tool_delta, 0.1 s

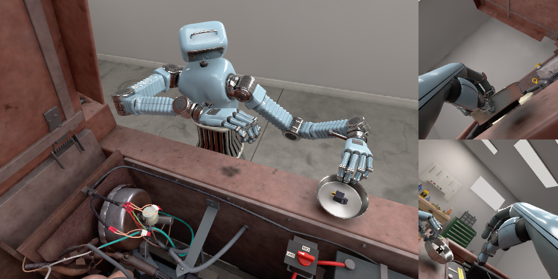R 81 528 573, 51 78 -36, 64 -63 -45, 35, tips 16 64 127, 25 115 127, 7 115 127, -11 116 123, -27 119 106. L 397 679 509, -30 76 -57, 35 65 68, 0, tips 17 -86 124, 26 -99 128, 7 -98 127, -11 -107 123, -27 -97 107. Camera 1633, -5 68 73, 100 8 0

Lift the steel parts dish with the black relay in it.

R508521519498502498499t500500500i500500500m500500500r500500500l500500500 L515481479508504504500t503480489i496516493m499508497r500505499l500500500
